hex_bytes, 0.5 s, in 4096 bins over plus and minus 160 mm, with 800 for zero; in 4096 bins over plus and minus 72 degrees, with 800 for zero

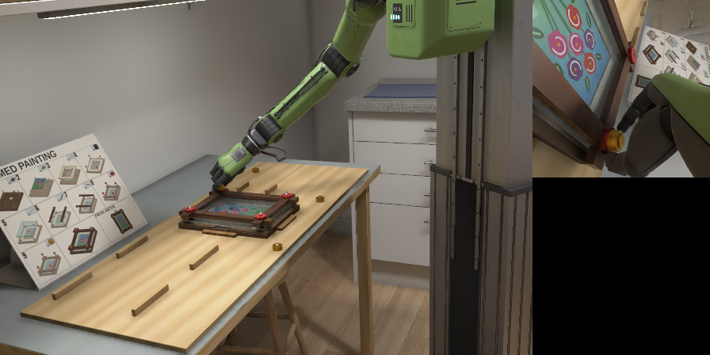R -178 571 1767, -53 75 41, -61 0 -79, 15, tips 15 25 124, 15 68 126, 7 43 74, -10 40 66. Base. Camera 648, -2 30 95, 100 7 0

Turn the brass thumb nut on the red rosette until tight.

80D7EF7E670070E70BD63800800800800800800800800800800800800800800800
